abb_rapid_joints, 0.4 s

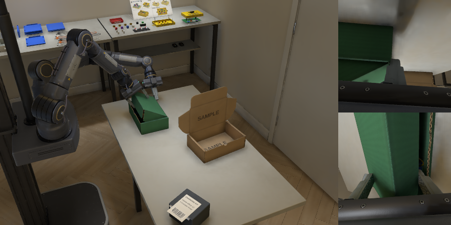R joints -50 63 -26 92 -34 19 -22, 539 48 97, 47 -2 -88, -88 3 -47, 86. L joints 26 86 63 47 -42 69 -83, 647 77 74, -2 -71 -71, 100 -3 0, 0. Torso joints 563. Base. Camera 100 -1532 1085, 30 78 -55, 93 -37 -2
T_ROB_R: MoveAbsJ [-49.6,63.3,-25.6,92.3,-33.7,19.4,-22.4], vmax, fine, tool0;
T_ROB_R: g_MoveTo 85.7;
T_ROB_L: MoveAbsJ [25.7,86.0,63.1,47.1,-42.3,68.9,-82.6], vmax, fine, tool0;
T_ROB_L: g_MoveTo 0.0;
Set_torso [562.6];
Set_base [0.0,0.0,0.0];

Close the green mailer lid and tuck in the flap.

T_ROB_R: MoveAbsJ [-30.9,63.5,-5.2,76.5,-24.9,45.6,-42.5], vmax, fine, tool0;
T_ROB_R: g_MoveTo 107.7;
T_ROB_L: MoveAbsJ [25.5,86.0,63.1,47.0,-42.2,69.3,-82.6], vmax, fine, tool0;
T_ROB_L: g_MoveTo 0.1;
Set_base [0.1,-0.2,0.0];
